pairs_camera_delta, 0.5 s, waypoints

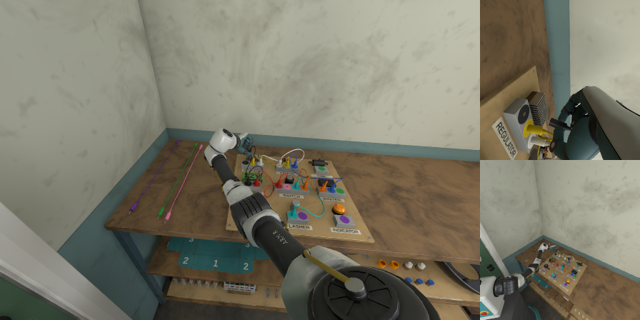R 53 -35 858, 71 50 50, -10 -63 77, 2, tips 18 34 106, 18 57 108, 7 45 62, -10 43 56, -22 42 51. Base. Head -41 34. Camera 561, 4 -80 -60

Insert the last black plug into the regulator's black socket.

position x=-2 y=+14 z=+10 rotation rx=+0.1 ry=-0.1 rz=+0.2 grip=-2 thumb thumb_x=+0 thumb_y=+5 thumb_z=-2 index index_x=+1 index_y=-6 index_z=-4 middle middle_x=+0 middle_y=-1 middle_z=+1 ring ring_x=+0 ring_y=+0 ring_z=+0 little little_x=+1 little_y=-1 little_z=+0 | base forward=+0 left=+0 turn_left=+0.0
